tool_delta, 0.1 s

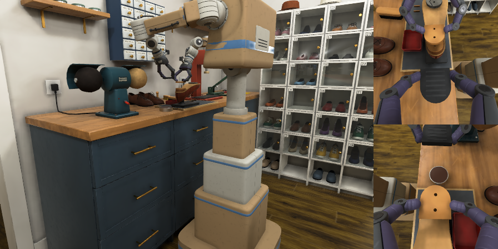R -44 59 1545, -34 82 -47, -81 1 59, 46, tips 0 -32 131, 0 30 131. L -110 27 1451, 33 82 47, 82 0 -58, 47, tips 0 31 146, 0 -32 146. Base. Camera 1135, 0 22 98, 100 0 0

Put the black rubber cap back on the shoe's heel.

R496500505500500500485t500511496i500483493 L500500500500500500485t500470489i500545479 B500500500
